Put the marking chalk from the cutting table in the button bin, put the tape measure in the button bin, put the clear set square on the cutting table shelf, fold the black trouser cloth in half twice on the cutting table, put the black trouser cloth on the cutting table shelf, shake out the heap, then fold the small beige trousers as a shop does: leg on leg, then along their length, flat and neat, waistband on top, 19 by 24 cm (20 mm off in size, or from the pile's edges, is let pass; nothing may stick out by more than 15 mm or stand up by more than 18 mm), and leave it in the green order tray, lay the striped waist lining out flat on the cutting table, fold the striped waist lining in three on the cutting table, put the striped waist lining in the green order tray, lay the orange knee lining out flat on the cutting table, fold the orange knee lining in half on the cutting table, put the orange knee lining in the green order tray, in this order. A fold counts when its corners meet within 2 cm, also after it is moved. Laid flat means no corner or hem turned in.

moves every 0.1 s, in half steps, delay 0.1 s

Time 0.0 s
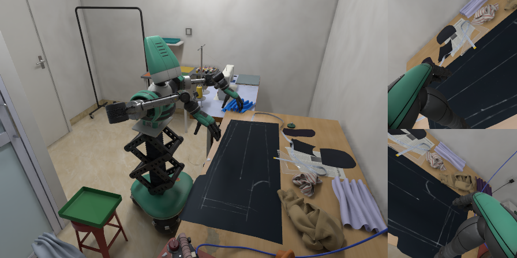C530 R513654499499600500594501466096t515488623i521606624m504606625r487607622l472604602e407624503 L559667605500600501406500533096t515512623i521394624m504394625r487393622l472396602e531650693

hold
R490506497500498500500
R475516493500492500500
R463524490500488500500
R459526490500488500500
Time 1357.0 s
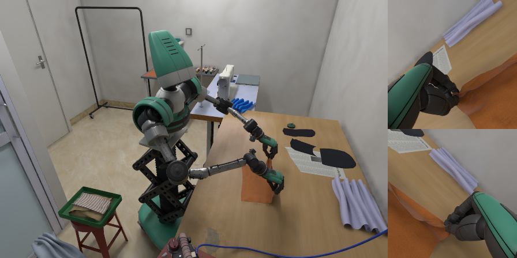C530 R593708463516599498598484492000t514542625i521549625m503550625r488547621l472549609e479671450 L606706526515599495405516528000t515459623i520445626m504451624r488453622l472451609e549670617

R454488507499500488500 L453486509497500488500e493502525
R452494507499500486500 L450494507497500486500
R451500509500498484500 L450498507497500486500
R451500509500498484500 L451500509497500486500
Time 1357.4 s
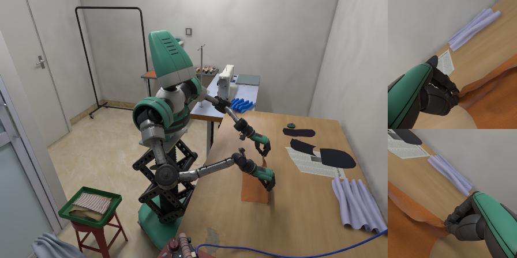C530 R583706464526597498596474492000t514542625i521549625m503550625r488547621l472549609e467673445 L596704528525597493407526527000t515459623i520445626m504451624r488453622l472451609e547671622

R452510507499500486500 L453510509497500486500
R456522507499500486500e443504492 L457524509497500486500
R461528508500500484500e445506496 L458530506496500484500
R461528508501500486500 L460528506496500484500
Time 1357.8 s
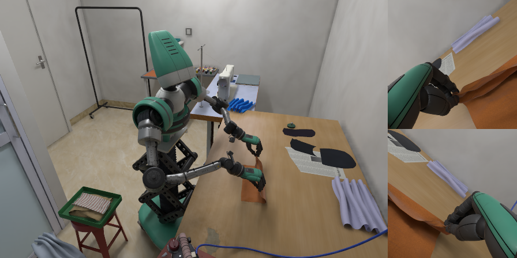C530 R574708466536593497593463493000t514542625i521549625m503550625r488547621l472549609e454675443 L587707530535593490411536526000t515459623i520445626m504451624r488453622l472451609e543674627

R468524505499500488500 L466524506497500488500
R478516502499500490500 L476516505497500492500
R488510501 L488510503
R496504500
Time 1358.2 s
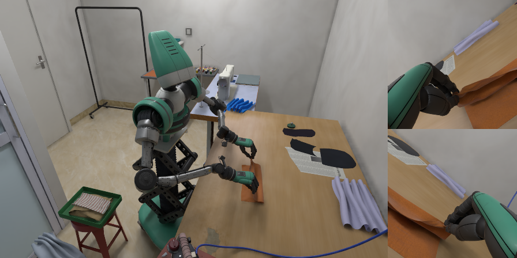C530 R568713467544590497589456493000t514542625i521549625m503550625r488547621l472549609e445677444 L581711531542590488414544525000t515459623i520445626m504451624r488453622l472451609e539678629

hold
hold
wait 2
R496502500500500498500 L496502500500500498500
R492508501500500496500 L492506501500500496500
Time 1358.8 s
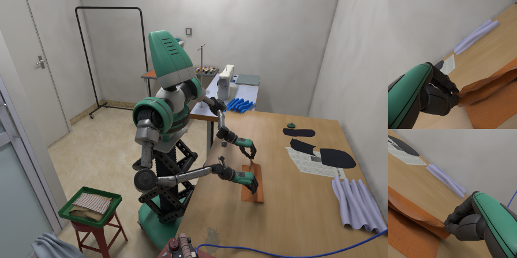C530 R568713467544590497589456493000t514542625i521549625m503550625r488547621l472549609e444677444 L581711531542590488414544525000t515459623i520445626m504451624r488453622l472451609e539678629

R488514501499500494500 L488512501499500494500e498502500
R486514499499500494500 L486516501497500492500
R484516500499500492500 L486518501497500492500
R484518502499500492500 L484518502497500494500
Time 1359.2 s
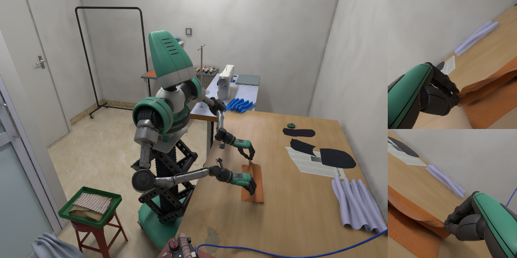C530 R566715467547588496588453493000t514542625i521549625m503550625r488547621l472549609e441678445 L579713531545588487415547525000t515459623i520445626m504451624r488453622l472451609e538679630

R484518502499500492500 L482516502497500492500
R486516499499500490500 L482518502499500492500
R484518500499500490500 L484518502499500490500
R484518500499500492500 L484518502497500490500
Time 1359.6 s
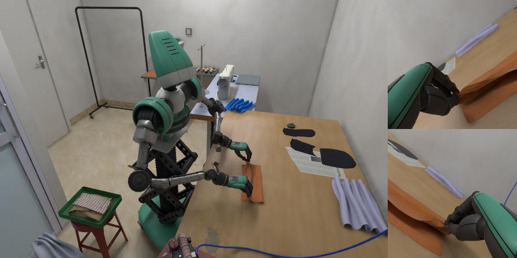C530 R563719467552585496585448493000t514543625i521549625m503550625r488547621l472549609e435682449 L576717532550585485418552524000t515459623i520445626m504451624r488453622l472451609e536681630

R486514499499500494500 L488514501
R490510501499500494500 L490508501498500496500
R496506500 L494504501
hold
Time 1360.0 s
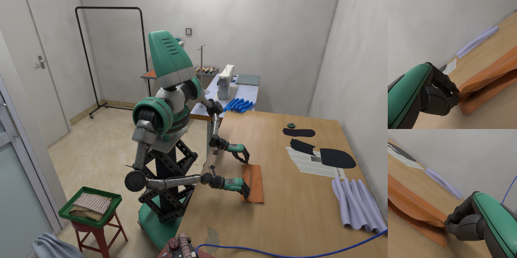C530 R560722468557582496582443494000t514543625i521549625m503550625r488547621l472549609e430685453 L574720532554582484421557523000t515459623i520445626m504451624r488453622l472451609e534683630

hold
R500500500
L500500500
R498500500 L500502500
R498502500 L498504500
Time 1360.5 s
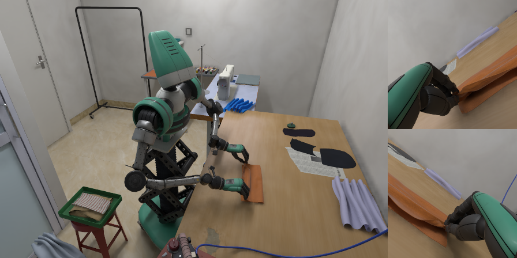C530 R560723468557582495582442494000t514543625i521549625m503550625r488547621l472549609e430685454 L573721532555582484421557523000t515459623i520445626m504451624r488453622l472451609e534683630

R498506500 L498506500
R498508500 L498506500
R496508500 L496508500
R496508500 L496508500
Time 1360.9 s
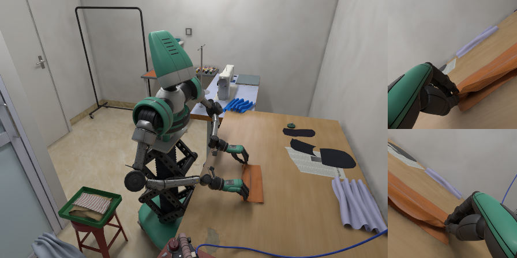C530 R560724468557582495581442494000t514543625i521549625m503550625r488547621l472549609e430686454 L573722532555582484421557523000t515459623i520445626m504451624r488453622l472451609e533684630

R498508500 L498506500
R498504500 L498504500
hold
hold
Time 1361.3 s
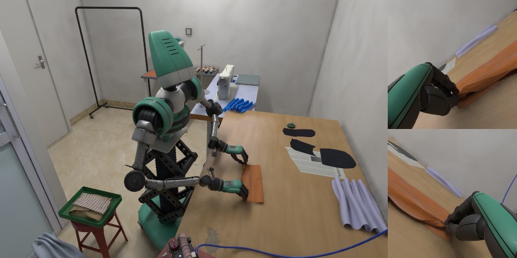C530 R559725468557582495582442494000t514543625i521549625m503550625r488547621l472549609e429687455 L572723532555582484421557523000t515459623i520445626m504451624r488453622l472451609e533684630

R500500500 L500500500
hold
Rt504526488i498485493 Lt502482493
R500498500t503516493i499493497m501500498r499505501l499505501 Lt502490496i500507497m500497500r499494500l499495501
Rt502497498i500508500m501511500r499510500l498513501 L500498500t501505500i501495499m500488501r499487500l499486501
R500496500500500502500t502483500i501518500m501516500r499523502l499520501 L500496500502500502500t500516501i501487499m500482501r499480500l500477501
R500496500t502480501i500518501m501513500r500516500l500515500 Lt500518501i500486499m500483501r500486500l501483500
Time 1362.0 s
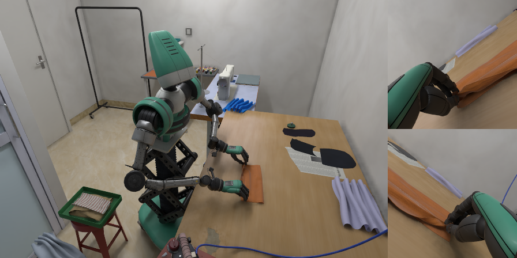C530 R559725468557582495582443494000t514542623i521553625m504555625r487554622l471557610e429687455 L572723532555582484421557523000t515459623i521444625m504444624r487445622l471443610e533684630

R500496502500500502500t501483501i499515500m500511500r501510499l501508499 L500496500500500502500i500489500m500490501r501491499l501492499
R500496502t500493500i499506500r501504499l501505499 L500496500t500505500i500496500r501495500l501497499
R500496500500500504500t500499500 L500494500500500502500
R498496500i500499500m500501500r500502500l501503500
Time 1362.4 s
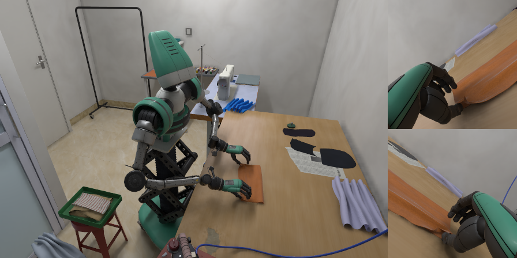C530 R559724468556583496582444494031t515524624i521570626m504569625r488568622l472570609e430686454 L572723532554583484421556524029t515475624i521431625m504431625r488432621l472429610e533684630

R500496500 L500496500500500502500r500499500
hold
hold
hold
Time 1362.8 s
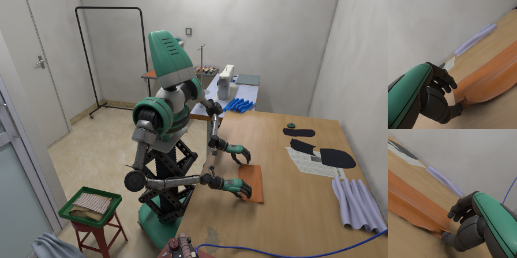C530 R559724468555583496583445494030t515524625i521569626m504569625r488570622l473572610e430685453 L572722532553584485420555524029t515475624i521431625m504431625r488431622l472428609e533684630

R494498501500500502500 L494498501500500502500
R488498501500500504500 L488498503502500504500
R480496504501500506500 L480496504502500504500e502496502
R479494506501500506500 L478496504501500506500
R484490504501500510500 L484490504503500510500
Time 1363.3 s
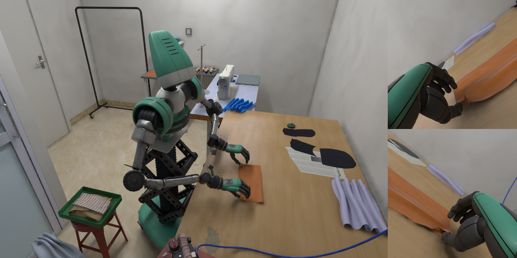C530 R557724468553584496584446493030t515524625i521568626m504569625r488570622l473572610e429683451 L570722532551585485419553524029t515475624i521431625m504431625r488431622l472428609e533683630

R490488503501500514500 L490488501504500516500
R494484503502500518500 L494482499504500518500
R496484500502500520500e524460463 L496484500506500517500
R502480500500500518500 L502480500506500517500
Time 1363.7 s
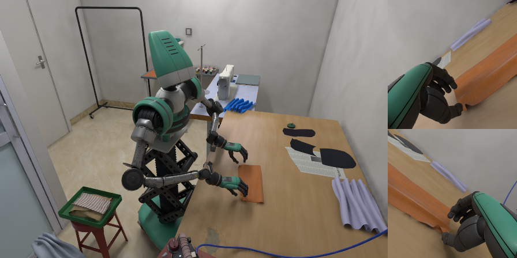C530 R554722469546589496588454493030t515524625i521568626m504569625r488570622l473572610e430677446 L567720533544589487415546525029t515475624i521431625m504431625r488431622l472428609e534682631

R506478497500500518500 L506478499506500517500
R508476499502500518500 L510476499506500515500
R508476499502500518500 L510476499504500516500
R508480501501498514500 L508480497503500514500
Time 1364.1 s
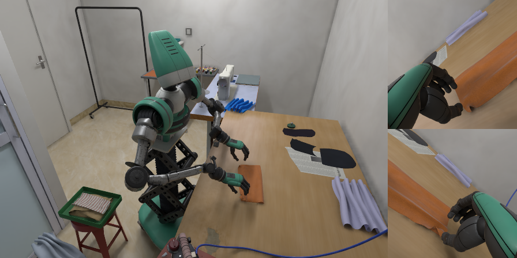C530 R554718469534594497594466492030t515524625i521568626m504569625r488570622l473572610e436671441 L567716533532594491410533527029t515475624i521431625m504431625r488431622l472428609e537681629

R506484499501498510500 L504486498503500510500
L502492500
L500496500500500502500
hold
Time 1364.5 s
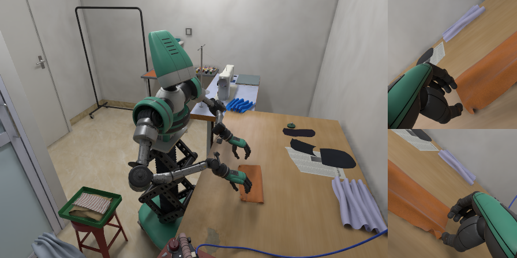C530 R555714468525597498597475492030t515524625i521568626m504569625r488570622l473572610e440670439 L568713533524597493407525528029t515475624i521431625m504431625r488431622l472428609e538679628

hold
L501506494t500499501i500501501m500503500r500503500l500503500
L503514486500498502500t500496501i500503501m500504500r500504500l500504500
L502524478503496506500t500496500i500504500m500504500
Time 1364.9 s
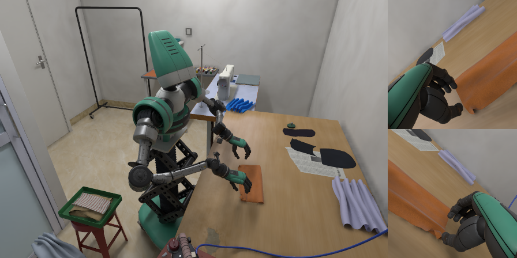C530 R555714468525597498597475492030t515524625i521568626m504569625r488570622l473572610e440670439 L568712532523597493407524527029t515475624i521431625m504431625r488431622l472428609e538680628

L501530472503496508500t500494499
L503534474501498506500t500499500e503508472
L504534479500498504500
L503530488500500504500
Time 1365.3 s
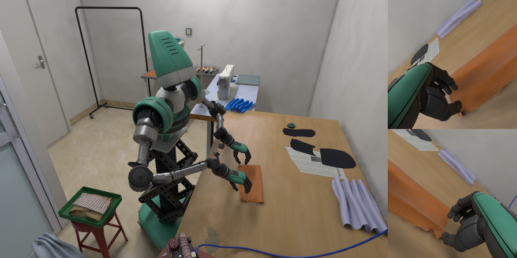C530 R555714468525597498597475492030t515524625i521568626m504569625r488570622l473572610e440670439 L568719527519598495405520526020t515470624i521435625m504435625r488434622l472432609e538682621

L501524494
hold
hold
L500500500
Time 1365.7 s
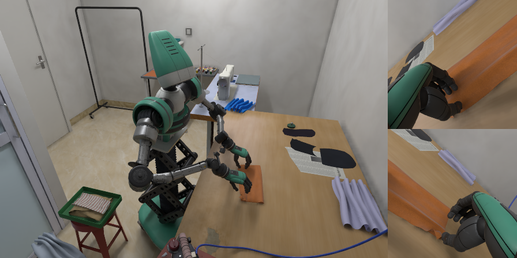C530 R555714468525597498597475492030t515524625i521568626m504569625r488570622l473572610e440670439 L569724525517598496405518526021t515472625i521435625m504435625r488435622l472432609e538683620

hold
hold
L500504500
L502508500
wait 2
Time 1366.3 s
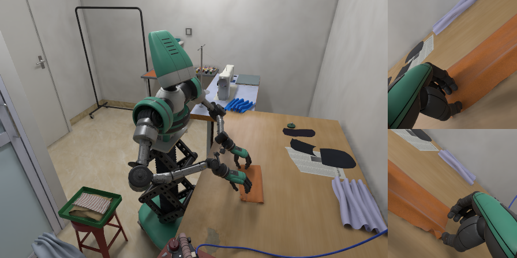C530 R555714468525597498597475492030t515524625i521568626m504569625r488570622l473572610e440670439 L569725525517598495405518526021t515472625i521435625m504435625r488435622l472432609e538684620

hold
L500502500
hold
L500502500
hold
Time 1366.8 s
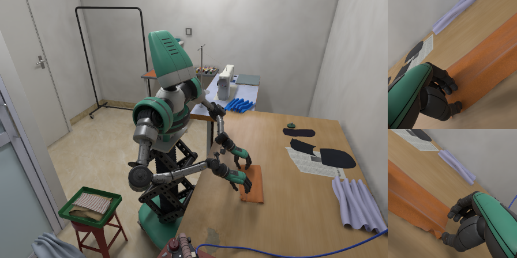C530 R555714468525597498597475492030t515524625i521568626m504569625r488570622l473572610e440670439 L569726525517598495405518526021t515472625i521435625m504435625r488435622l472432609e537684620

hold
hold
L498502500
hold
L500502500
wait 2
L502502500
L504502500
L508502499
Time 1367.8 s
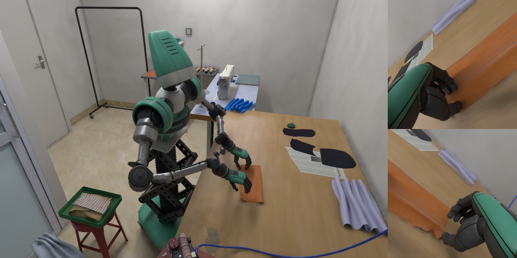C530 R555714468525597498597475492030t515524625i521568626m504569625r488570622l473572610e440670439 L569726525517598495405518526021t515471625i521435625m504435625r488435622l472432609e537684620

L510502499t500500499
L512502499
L512502499
L512500499t500501500
